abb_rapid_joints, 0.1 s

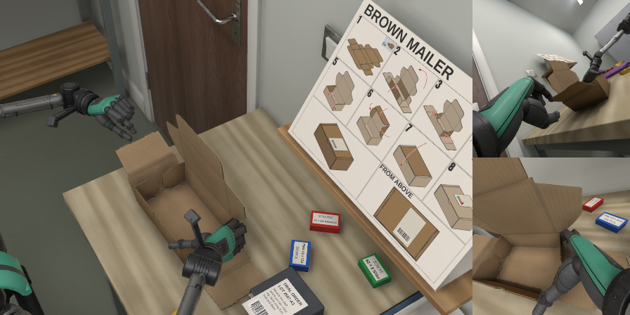R joints 74 62 -84 106 84 -26 60, 535 -98 852, -11 77 -63, 99 0 -17, 96, tips 15 -37 106, 21 130 107, 4 130 108, -12 130 105, -31 125 83. L joints 23 53 -21 77 -19 67 75, 523 257 875, 36 -81 -47, -21 42 -88, 13, tips 15 -27 124, 15 -67 125, 6 -44 74, -10 -40 66, -22 -39 60. Torso joints 210. Base. Camera 153 -888 2083, 34 57 -74, 85 -52 -1
T_ROB_R: MoveAbsJ [74.2,61.6,-83.8,105.7,84.0,-25.6,59.9], vmax, fine, tool0;
T_ROB_R: g_MoveTo 96.0;
T_ROB_R: Set_thumb [15.3,-36.7,105.8];
T_ROB_R: Set_index [20.6,129.6,107.0];
T_ROB_R: Set_middle [3.8,130.2,107.9];
T_ROB_R: Set_ring [-12.2,130.3,104.8];
T_ROB_R: Set_little [-31.1,125.0,83.3];
T_ROB_L: MoveAbsJ [23.1,53.3,-21.2,76.8,-19.5,66.7,74.8], vmax, fine, tool0;
T_ROB_L: g_MoveTo 12.7;
T_ROB_L: Set_thumb [14.9,-27.4,124.2];
T_ROB_L: Set_index [15.1,-66.6,125.5];
T_ROB_L: Set_middle [6.3,-43.6,74.5];
T_ROB_L: Set_ring [-9.9,-40.2,66.3];
T_ROB_L: Set_little [-21.7,-38.9,60.0];
Set_torso [210.4];
Set_base [0.0,0.0,0.0];

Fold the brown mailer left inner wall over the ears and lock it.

T_ROB_R: MoveAbsJ [73.2,61.4,-84.3,105.2,82.4,-23.4,59.6], vmax, fine, tool0;
T_ROB_R: Set_thumb [1.5,-31.6,108.0];
T_ROB_R: Set_index [21.0,128.3,108.0];
T_ROB_R: Set_middle [3.9,130.0,108.0];
T_ROB_R: Set_ring [-12.2,130.4,104.7];
T_ROB_R: Set_little [-31.0,125.4,83.7];
T_ROB_L: MoveAbsJ [29.0,47.4,-25.8,67.1,-22.7,74.2,72.2], vmax, fine, tool0;
T_ROB_L: g_MoveTo 13.2;
T_ROB_L: Set_thumb [14.8,-27.4,124.2];
T_ROB_L: Set_index [14.5,-66.6,125.4];
T_ROB_L: Set_middle [6.2,-43.5,74.5];
T_ROB_L: Set_ring [-9.8,-40.5,65.5];
T_ROB_L: Set_little [-21.5,-39.0,60.0];
